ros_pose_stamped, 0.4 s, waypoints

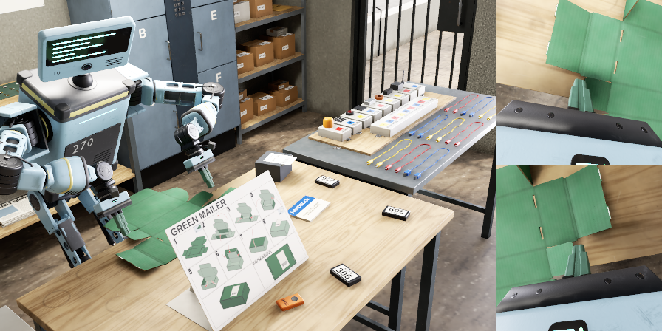R 464 -201 54, 49 -6 -87, -10 -100 1, 0. L 496 200 53, 50 -4 -86, -7 -100 0, 0. Base. Camera 1739 -1176 1021, -55 71 -44, 81 59 -5
right_pose: {position: {x: 0.4643, y: -0.2012, z: 0.0540}, orientation: {x: 0.966, y: -0.046, z: 0.254, w: 0.020}}
right_gripper: {position: 0.0000}
left_pose: {position: {x: 0.4956, y: 0.2003, z: 0.0532}, orientation: {x: 0.965, y: -0.035, z: 0.260, w: 0.011}}
left_gripper: {position: 0.0000}
base: {forward: 0.0000, left: 0.0000, turn_left: 0.000}

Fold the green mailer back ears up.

right_pose: {position: {x: 0.4649, y: -0.1985, z: 0.0202}, orientation: {x: 0.966, y: -0.045, z: 0.255, w: 0.019}}
left_pose: {position: {x: 0.4961, y: 0.1979, z: 0.0194}, orientation: {x: 0.965, y: -0.035, z: 0.261, w: 0.012}}
left_gripper: {position: 0.0001}
base: {forward: -0.0001, left: 0.0000, turn_left: 0.000}
